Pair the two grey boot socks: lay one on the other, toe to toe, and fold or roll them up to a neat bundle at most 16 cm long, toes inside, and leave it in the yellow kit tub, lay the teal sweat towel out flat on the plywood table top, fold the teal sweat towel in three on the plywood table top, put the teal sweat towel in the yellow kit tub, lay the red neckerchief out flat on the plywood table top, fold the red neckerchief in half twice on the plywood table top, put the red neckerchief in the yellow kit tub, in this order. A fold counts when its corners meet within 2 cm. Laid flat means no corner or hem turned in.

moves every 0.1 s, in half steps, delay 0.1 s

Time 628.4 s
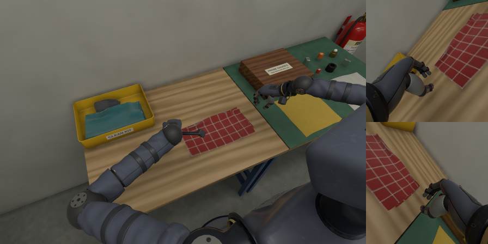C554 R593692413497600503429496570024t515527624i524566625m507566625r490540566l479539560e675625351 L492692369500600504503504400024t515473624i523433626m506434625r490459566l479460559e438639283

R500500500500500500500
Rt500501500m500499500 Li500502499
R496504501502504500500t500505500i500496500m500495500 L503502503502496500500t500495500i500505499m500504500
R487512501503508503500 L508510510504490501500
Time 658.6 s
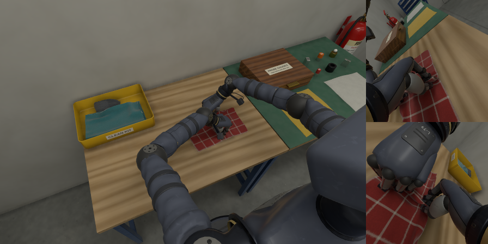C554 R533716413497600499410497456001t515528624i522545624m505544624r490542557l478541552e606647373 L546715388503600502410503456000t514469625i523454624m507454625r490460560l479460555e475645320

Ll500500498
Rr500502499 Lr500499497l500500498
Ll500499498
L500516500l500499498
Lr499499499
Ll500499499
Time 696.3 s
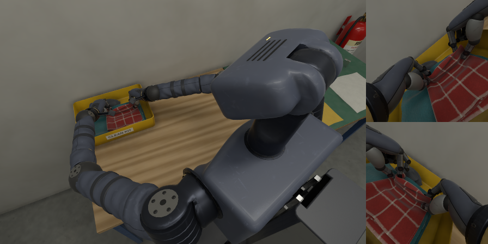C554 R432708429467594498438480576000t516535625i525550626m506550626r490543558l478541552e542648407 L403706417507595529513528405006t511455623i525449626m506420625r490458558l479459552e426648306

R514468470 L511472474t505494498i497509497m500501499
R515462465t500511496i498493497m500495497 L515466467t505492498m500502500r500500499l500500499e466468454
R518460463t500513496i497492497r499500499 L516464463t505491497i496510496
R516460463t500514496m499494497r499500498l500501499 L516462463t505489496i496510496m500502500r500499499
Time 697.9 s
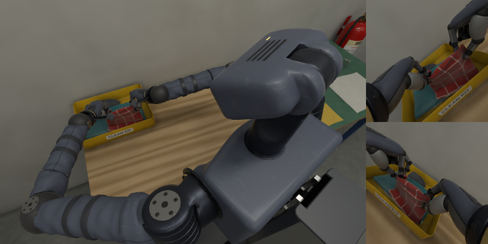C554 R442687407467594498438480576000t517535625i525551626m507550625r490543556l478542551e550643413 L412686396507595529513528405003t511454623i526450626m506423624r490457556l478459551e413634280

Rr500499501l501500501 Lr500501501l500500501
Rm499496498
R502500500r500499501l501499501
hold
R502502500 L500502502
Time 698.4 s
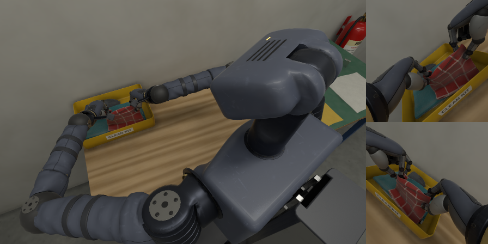C554 R442687407467594498438480576000t516535625i525551626m506550625r490542557l478541552e551643413 L412686396507595529513528405005t511455623i526450626m506420625r490458557l478459552e413634280

R500508502 L499508506r500500501
R496516507 L495516513
R492526515t500510497 L491524520
R491534520e495508495 L489530526
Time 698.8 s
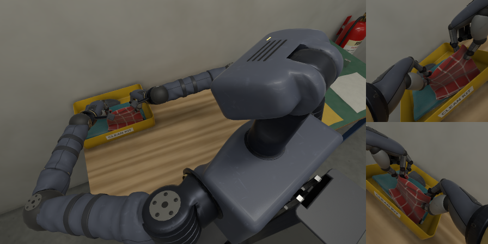C554 R441690408467594498438480576000t516535625i524550626m506550625r490542557l478541552e550644413 L411689399507595529513528405005t511455623i526450626m506420625r490458558l478459552e414636284

R490536524t500512497m500495498e495506495 L486534530
R489536526t500513496i497491497r500501499l500501499 L486534531
R489536526t500515496m499494497 L485534533
R489536526t500516494i497490496m499493496 L485534533
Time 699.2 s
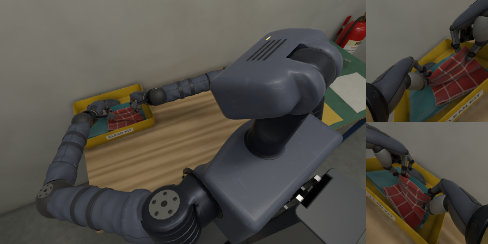C554 R438698414467594498438480576000t516535625i524550626m507550626r490543557l478542551e549646411 L408697406507595529513528405005t511455623i526450626m506420625r490458558l478459552e417640292

R489536528t500518494i497490496r500500499 L485534533
R489536528 L486532531
R489534526 L486532530
R490530522 L489528526
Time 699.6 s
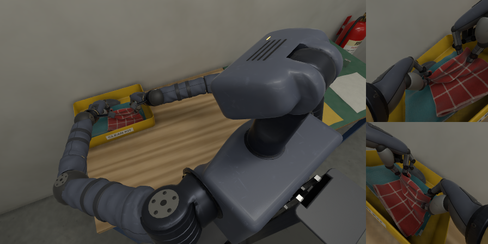C554 R436706420467594498438480576000t516535625i525550626m507550625r490543556l478542551e546649408 L405704412508595529513528405005t511455623i526450626m506420625r490458558l478459552e422646301

R494522515 L493520519
R498514508 L496512509
hold
Rt500515495i496490496m499494497
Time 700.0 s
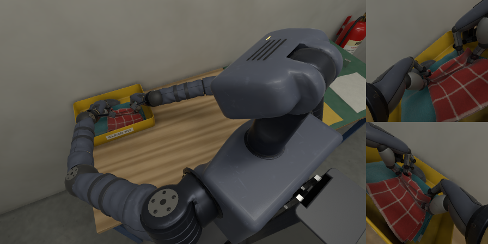C554 R435709422467594498438480576000t516535625i525550626m507550625r490543556l478542551e545650407 L404707415507595529513528405005t511455623i526450626m506420625r490458558l478459552e425648305

R500500500t499511497i497492497m499496498 L498500500
Rt499510497i498493497
Rr500500501l501500501
Rt499510497
Rt499511497
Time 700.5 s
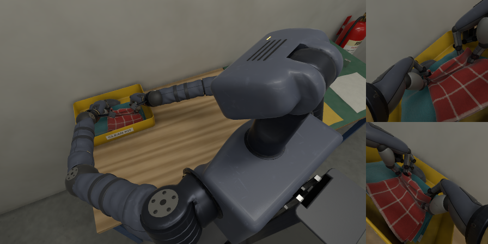C554 R435709422467594498438480576000t516535625i526551626m507550625r490543557l479542552e545650407 L404707415507595529513528405005t511455623i526450626m506420625r490458558l478459552e425648305

Rt499510497i497494498m499497498 Lt504498500i497505498l501501501
R498500500t499501499i499503501m500506500r500500502l500499502 L496500501t504507501i499496500m500502500r500500502
R497498497t499490499i500514501m500514500r500498506l501497504 L492500500t504519502i501484501m500505500r499500504l501502503
R495498497t499484499i500520500m500518500r500496506l500499504 L492502500t504523501i499479500m500505500r500502506l500501506
R495498497t499484500i499520499m500518500r500498506l500499502 L492502500t501519500i499484500r500500504
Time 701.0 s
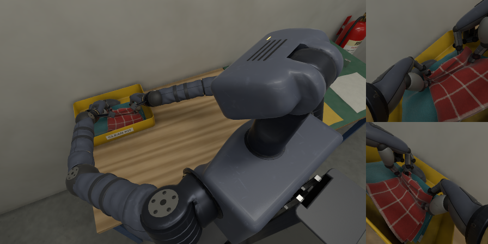C554 R434709422467594498438480576013t516531624i525558627m506559625r490541561l479539555e544650407 L402707415507595529513528405020t515467625i525440626m506423625r490458561l479460555e426648306

R497498497i498512499m500512500r500499503l500500502 L492500500i498490499r500500502
R497498497 L491500502i499494499r500500502
R495498497t500499500r500501501l500500502 L491500502t500501500m500501500
R495498497l500500502 L492502500i500496500r500501501
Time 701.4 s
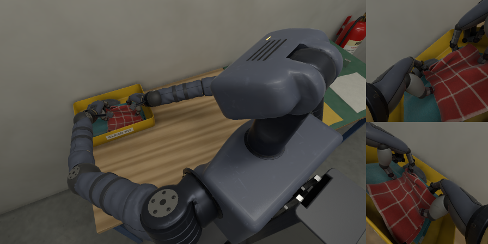C554 R433709421467594498438480576041t515518624i524574626m506574625r490539565l479539557e543650406 L400707415507595529513528405040t515481624i523427625m506425625r490459565l478460559e427649307

R497498497t500501500e493492502 L492502500m500502500
R496498499 L492500500
R496496499 L492500500
R497498497 L490500499m500502500
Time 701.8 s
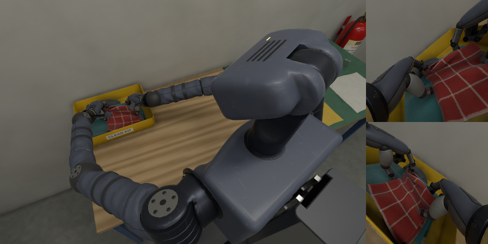C554 R432708421467594498438480576040t515519624i523575626m506575625r490540566l478539559e542649406 L399708415507595529513528405041t515481624i524426625m506425625r490460566l478460559e427649308

R497498497 L490502499m500502500
R496500499 L492500500
hold
hold
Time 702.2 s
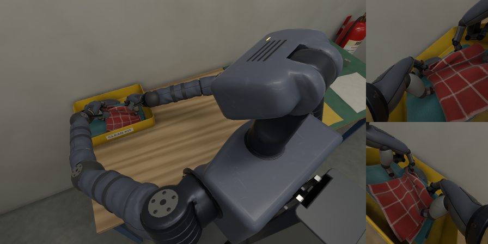C554 R431708420467594498438480576040t515519624i523575626m506575625r490540566l478539559e542649406 L397708415507595529513528405041t515481624i524425625m506426626r490460566l478460559e428649309

hold
hold
Li500499501
L500500502
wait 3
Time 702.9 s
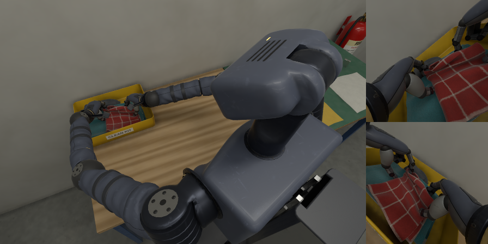C554 R431708420467594498438480576040t515519624i523575626m506575625r490540566l478539559e542649406 L397708416507595529513528405040t515481624i524426626m506426626r490460566l478460559e428649310

hold
R501494496 Li500499500
R501488494500502500500 Lm501501499
R499482498500506500500
R498480500500512500500
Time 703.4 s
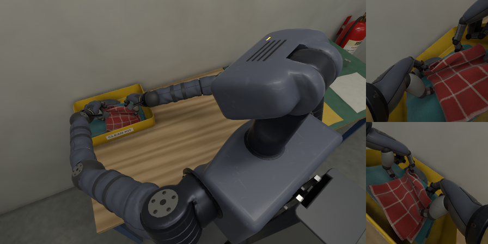C554 R432706420467594499440480577040t515519624i523575626m506575625r490540566l478539559e542649406 L397708416507595529513528405040t515481624i524426626m507426625r490460566l478460559e428649310

R496480499500514500500
R496486499500512500500 Li500499499m500501500
R498492500
hold
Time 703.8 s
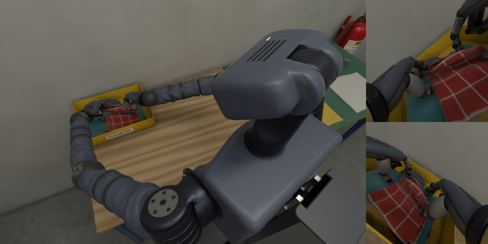C554 R431703420467594501446480582040t515519624i523575626m506575625r490540566l478539559e540648405 L397708415507595529513528405040t515481624i524426625m507426625r490460566l478460559e428649310

Li500498500
Rt500504500i500495500m500496500 Lm499500500
Rt500505500i500494500m500495500
Ri500494500m500495500 Li500499501
Rt500504500i500494500m500495500
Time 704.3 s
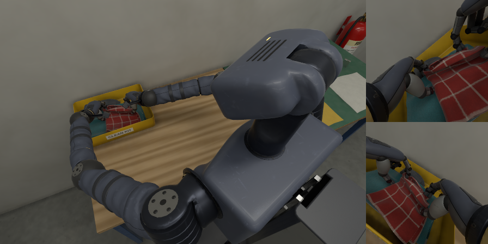C554 R431703420467594502446480582032t515523624i523570626m506571625r490540566l478539559e540648405 L397708415507595529513528405041t515481624i524425625m506426625r490460566l478460559e428649310

R500500500500502500500t500504500i500494500m500495500
Rt500504500i500494500m500495500
Rt500504500i500494500m500495500 Li499500500m501500500
Rt500504500i500494500m500495500
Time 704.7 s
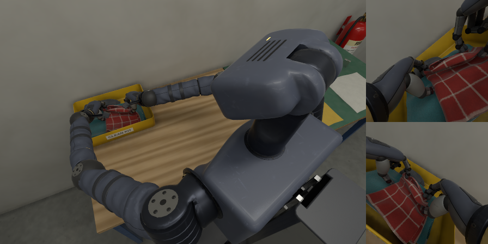C554 R431703420467594502447480582021t515527624i524562626m506564625r490540566l478539559e540648405 L397708415507595529513528405041t515481624i524425626m506426625r490460566l478460559e428649310

Rt500504500i500493500m500495500
Rt500504500i500493500m500495500
Rt500505500i500493499m500495500
Rt500505500i500493499m500495500
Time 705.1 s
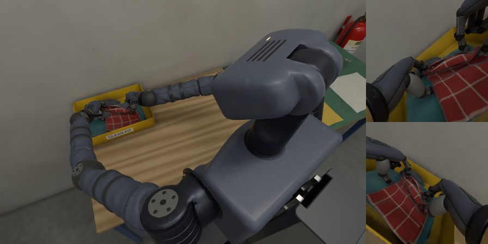C554 R431703420467594502447480582009t515532624i524554626m506558625r490540566l478539559e540648405 L397708415507595529513528405041t515481624i523425626m506426625r490460566l478460559e428649310

Rt500505500i500494499m500495500
Rt500505500i500495499m500494500
Rt500506500m500494500
Rt500508499m500494499
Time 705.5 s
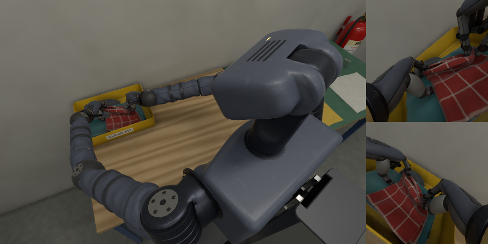C554 R431703420467594502447480582001t515535625i525550626m507552626r490540566l478539559e540648405 L397708415507595529513528405040t515481624i523425626m506426625r490460566l478460559e428649310

Rt500508498i498495498m500496498
Rt501515495i497492497m499493496r500500498l501500498 Li500501500m500500501
Rt501520493i496490496m498491495r500500497
Rr500500497l501500497
Rr500500497
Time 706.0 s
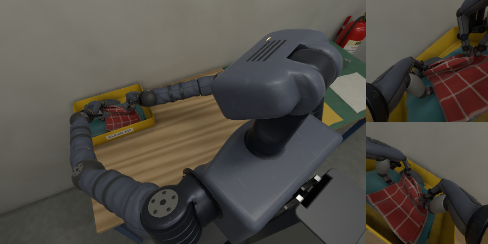C554 R431703420467594502447480582000t515536626i525550626m505551626r490540564l479539557e540648405 L397708415507595529513528405040t515481624i524426626m506426626r490460566l478460559e428649310

Rm500490495r500500497l501500498
Rr500500497l500500498 Li500500499m500499499
Rr500500497l500500498
Rl500500498 Li500499500
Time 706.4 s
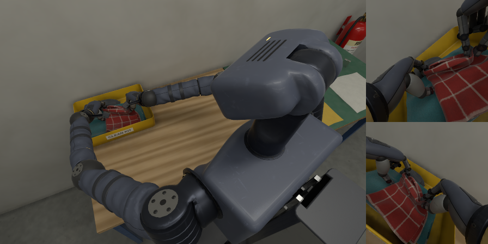C554 R431703420467594502447480582000t515536626i525550626m507551626r490540560l479539554e540648405 L397708415507595529513528405040t515481624i524426625m506425625r490460566l478460559e428649310

Rr500501497l500501498
Rm499491495
Rl500501499
Rr499501499l500501499
hold
Rr500501499l500501499 Lm500501500
Ri496490496r500501499
hold
Rr500501499
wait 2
R500500506502500499500 L500498502
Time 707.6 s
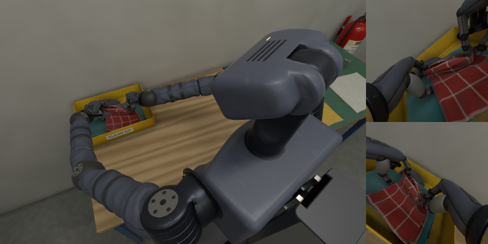C554 R431703420467594502447480582000t515536625i524550626m507551626r490543556l478542551e540648405 L397708415507595529513528405040t515481624i524426625m506426625r490460566l478460559e428649310

R501502513503500497500 L499498504
R501502521505502495500 L498496508
R499502527508504494500 L498496510m500500501
R500506531508506492500 L497496512
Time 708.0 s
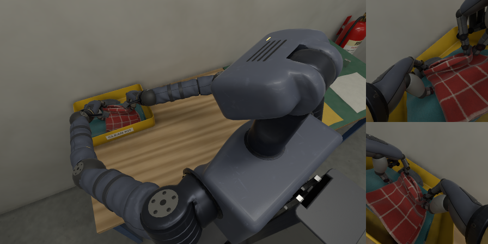C554 R431703423470595505447479582000t515536625i524550626m507551626r490543556l478542551e538647405 L396707417507595529513528405040t515481624i524426625m506426625r490460566l478460559e429649312

R501510529508506492500 L497496512
R501514529508504492500 L495496511m500501500
R501516527508502494500 L497498512
R502518523505502497500 L497498512m500501499
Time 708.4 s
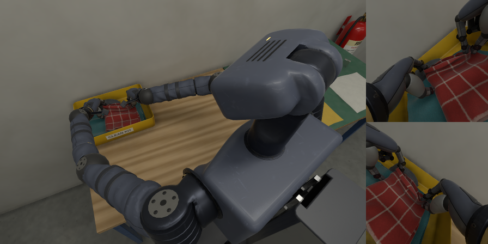C554 R431706430476596512448477582000t515536625i524550626m507551626r490543556l478542551e535647402 L396707419507595529513528405040t515481624i524426625m506426626r490460566l478460559e431648316

R503518519502502499500 L499498510
R503514513 L500498506
R502508509 L499498504m500499500
R501504504
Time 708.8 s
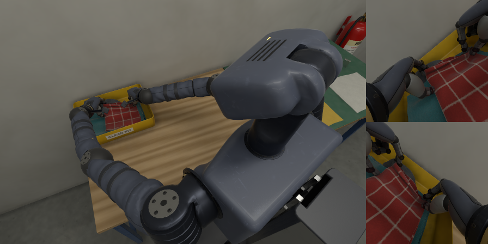C554 R432709434477596513449476582000t515536625i524550626m507551626r490543556l478542551e534648401 L396706421507595529513528405040t515481624i524426625m506426625r490460566l478460559e433647319

L500500502
Li499500501
hold
hold
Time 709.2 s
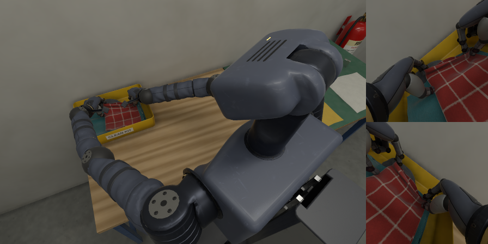C554 R432709434477596513449476583000t515536625i524550626m507551626r490543556l478542551e534648401 L395706421507595529513528405040t515481624i524426625m507425625r490460566l478460559e434647320

hold
Li500500499m501499500
hold
Rt502519493i497490496m498492495
R499500504t501510496i499498499m499499497r500499502l501499502
R497500505t501498498i500510500m500510499r500498507l500499504
R497498505t500490499i500515500m500514499r500498506l501498507
R497498505t500487500i499515500m500515500r500499507l501498506
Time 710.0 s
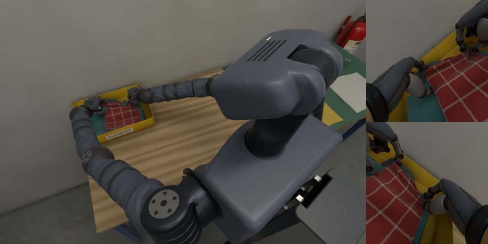C554 R431709435477596513449476583009t515534624i524558626m507560625r490541561l478540555e533648401 L395706421507595529513528405041t515481624i524426625m507425625r490460566l478460559e434647320

R497496505t500491501i499510500m500508501l500499504 Lm500501500
R497496505t500497500i499504499m500503500r500500502l500500502
R497496505i500501500r500500501l500500501
R497498503 Lm499500500
